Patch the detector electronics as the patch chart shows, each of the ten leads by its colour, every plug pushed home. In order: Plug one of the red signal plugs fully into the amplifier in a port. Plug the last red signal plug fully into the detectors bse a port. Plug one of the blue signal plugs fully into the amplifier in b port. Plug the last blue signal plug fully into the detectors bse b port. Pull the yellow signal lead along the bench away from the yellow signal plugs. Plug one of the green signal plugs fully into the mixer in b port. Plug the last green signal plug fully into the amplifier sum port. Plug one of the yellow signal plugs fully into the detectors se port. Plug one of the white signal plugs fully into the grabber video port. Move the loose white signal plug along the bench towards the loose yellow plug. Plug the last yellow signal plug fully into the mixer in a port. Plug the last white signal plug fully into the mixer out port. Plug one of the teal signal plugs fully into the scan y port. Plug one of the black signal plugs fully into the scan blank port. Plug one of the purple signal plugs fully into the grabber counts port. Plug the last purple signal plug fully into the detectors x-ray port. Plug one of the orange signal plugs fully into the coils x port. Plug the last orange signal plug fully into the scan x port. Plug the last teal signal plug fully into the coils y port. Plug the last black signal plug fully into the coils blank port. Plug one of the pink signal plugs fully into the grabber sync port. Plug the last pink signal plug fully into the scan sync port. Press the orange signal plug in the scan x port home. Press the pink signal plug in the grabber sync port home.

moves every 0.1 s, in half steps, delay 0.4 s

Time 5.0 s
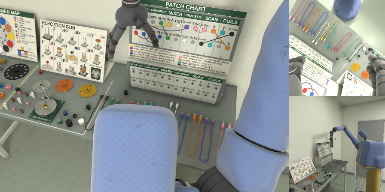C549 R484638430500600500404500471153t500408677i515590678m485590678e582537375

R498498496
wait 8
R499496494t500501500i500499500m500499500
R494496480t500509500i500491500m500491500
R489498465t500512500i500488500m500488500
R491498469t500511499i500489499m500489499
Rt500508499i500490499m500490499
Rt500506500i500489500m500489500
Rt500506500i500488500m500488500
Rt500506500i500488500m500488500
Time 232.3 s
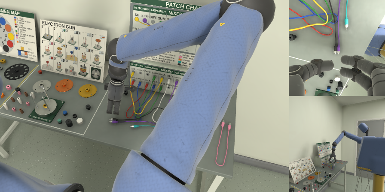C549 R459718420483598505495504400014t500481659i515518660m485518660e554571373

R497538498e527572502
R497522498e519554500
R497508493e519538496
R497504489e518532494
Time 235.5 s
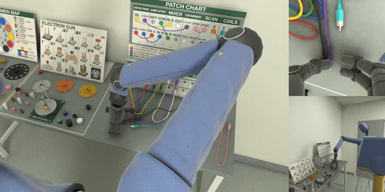C549 R458744412483598510497510401017t500479662i515518660m485518660e561600378

R527496521486500500500
R531498526481500500500
R521502520481500500500
R510508511488500500500
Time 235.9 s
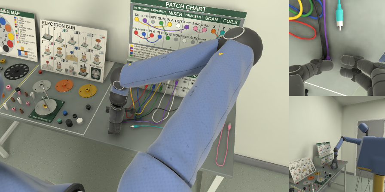C549 R458744412483598510497510401014t500481659i515518660m485518660e561600378

R502512504
R499514497
R499510497
R499506494
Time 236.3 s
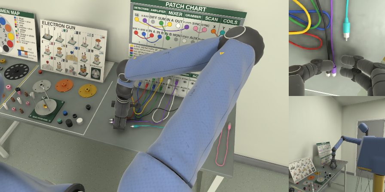C549 R464745417482598497497497400014t500481659i515518660m485518660e561600378

R497502489
R497500482
R497500475
R496500472t500499500
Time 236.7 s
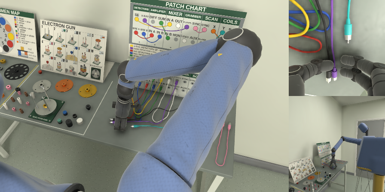C549 R464747417483598497497497400014t500481659i515518660m485518660e561601378

R494500468
R492500467
R492500471e504500498
R493500481
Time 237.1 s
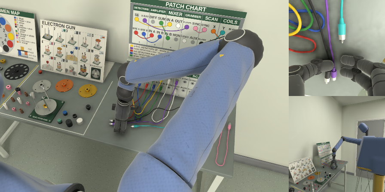C549 R464747413483598498497497400014t500481659i515518660m485518660e562602377

Rt500501500
hold
hold
Rt500502500i500498500m500498500
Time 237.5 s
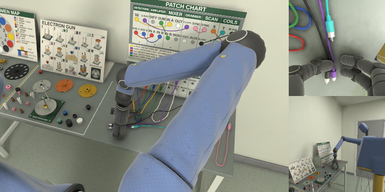C549 R463747407483598498497497400015t500480658i515518660m485518660e562601377

Rt500505500i500495500m500495500
Ri500495500m500495500
R497498498i500495500m500495500
Rt500503501i500495500m500495500
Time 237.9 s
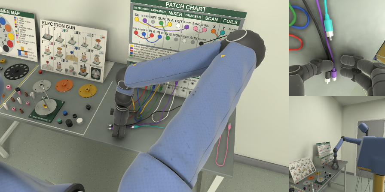C549 R463747407483598498497497400014t500481658i515517660m485517660e562601377

Rt500503501i500495500m500495500
Rt500504500i500495499m500500499
Rt500504500i500495500
Rt500505500i500495500
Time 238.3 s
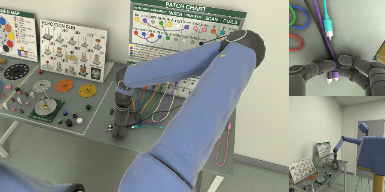C549 R463747407483598497497497400004t500486658i515511660m485512661e562601377

Ri500495500
Rt500501499i500498499m500498500
Rt500503498i500497498m500495499
Rt500505496i500495496m500494498
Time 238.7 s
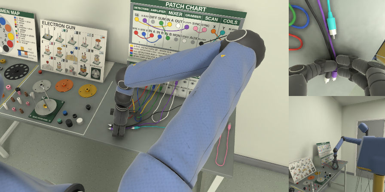C549 R463747407483598497497497400000t500489659i515507661m485512660e562601377

hold
hold
R498492499
R498484499500502500500
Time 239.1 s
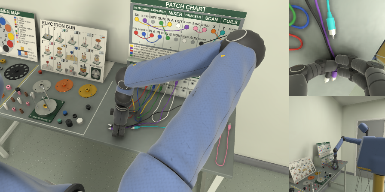C549 R463747407483598497497497400000t500490659i515506661m485510660e562601377

R497470501500504500500
R496462507501504498500
R491462534503504499500
R483472562
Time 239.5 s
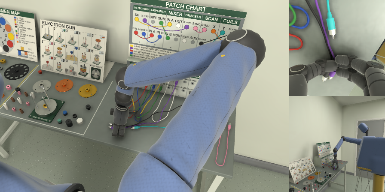C549 R463747407483598497497497400000t500490658i515505660m485509659e562601377

R479484579500504500500e467494522
R477494582e459500528
R478506581503504499500e461512528
R482518571503504499500e464524527
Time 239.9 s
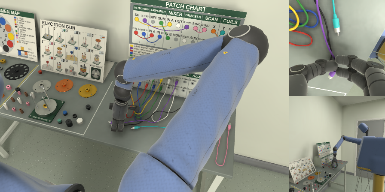C549 R462740412483598499494498400000t500490658i515505660m485508659e563597376

R488528549503504499500e476528520
R491532525504504500500
R494528510
R497518505503502499500
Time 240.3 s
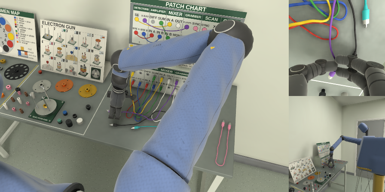C549 R458741431483599499491498400000t500490658i515505660m485508659e553598383

R498508503503502499500
hold
hold
hold
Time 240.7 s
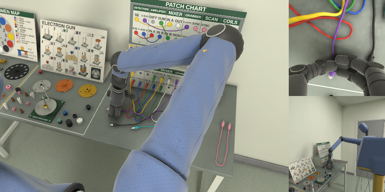C549 R457747435483598501489499401000t500490658i515505660m485508659e550603385

hold
hold
R499498497
hold
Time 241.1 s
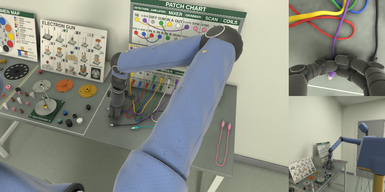C549 R457747435483598502488500401000t500490658i515505660m485508659e550603385

hold
Ri500496498
hold
hold
Rt500501498i500500498m500501499
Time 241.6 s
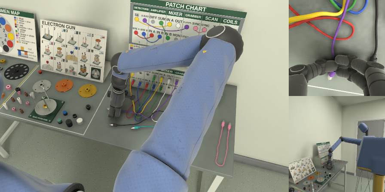C549 R457747435483598502488500401000t500490658i515505660m485508659e551603385

Rt500495499i500507499m500506500
Rt500491500i500511500m500509501
Rt500491501i500511501
Rt500495501
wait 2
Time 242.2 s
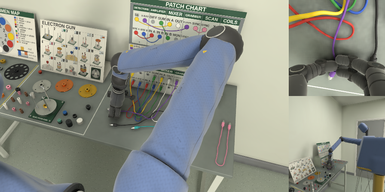C549 R457747435483598502488500401000t500488657i515509659m485511659e551603385

hold
hold
hold
hold
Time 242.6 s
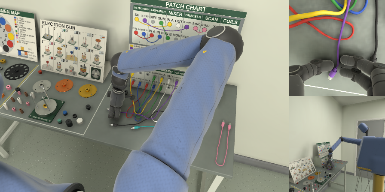C549 R457747435483598502488500401014t500481658i515517660m485517660e551603385

hold
hold
hold
hold
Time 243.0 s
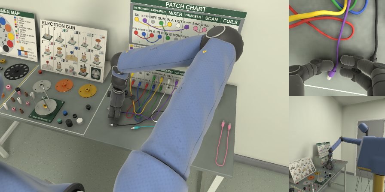C549 R457747435483598502488500401014t500481659i515517660m485517660e551603385

hold
hold
hold
R490492501500516500500
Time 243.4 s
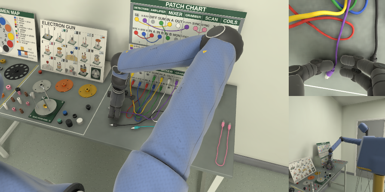C549 R457747435483598502488500401014t500481659i515517660m485517660e551603385

R482484506500532500500
R479486508500540500500
R478492510500540500500
R481498507501538498500e488514509
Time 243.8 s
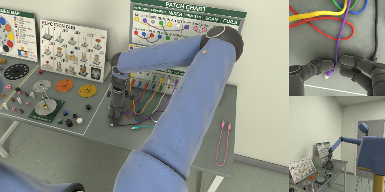C549 R457747435483598502488500401014t500481659i515517660m485517660e551603385

R485502505501536498500e494512506
R492506502500522500500
R497510498500508500500
R498506499
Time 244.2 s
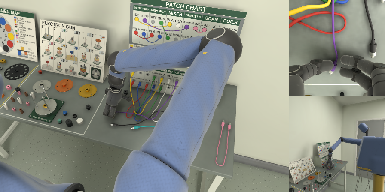C549 R453745437484598507460500408014t500481659i515518660m485517660e550606386

hold
hold
hold
Rt500505500i500496500m500496500
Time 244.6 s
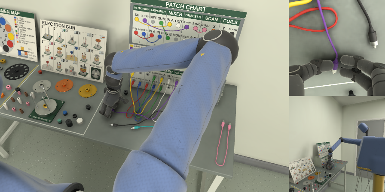C549 R452747437485599509448500414014t500481659i515518660m485517660e549608386

Rt500506500i500495500m500495500
Ri500495500m500495500
Rt500504500i500495500m500495500
Rt500500499i500499499m500499499
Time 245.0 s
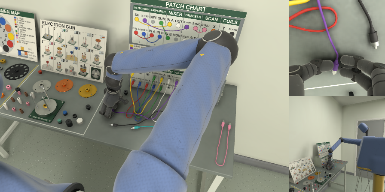C549 R452747437485598509448500414014t500481659i515518660m485517660e549608387

Rt500502498i500497498m500497498
Rt500505497i500496498m500495497
Rt500506497i500495498
hold
